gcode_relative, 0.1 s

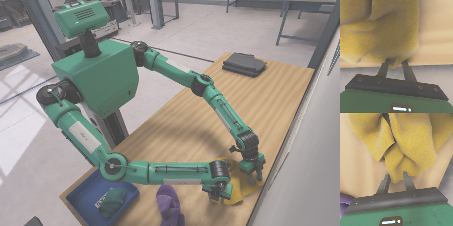R 748 -50 815, 1 1 -100, 97 26 2, 39. L 853 125 817, 42 -16 -89, 35 94 0, 39. Base. Camera 877 -398 1646, -52 54 -67, 78 62 -10

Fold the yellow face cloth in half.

T1 G91 G1 X0.0 Y0.0 Z0.0 A0.0 B0.0 C0.0 S33.5
T2 G91 G1 X-0.1 Y-0.7 Z0.1 A0.0 B0.0 C0.0 S33.4
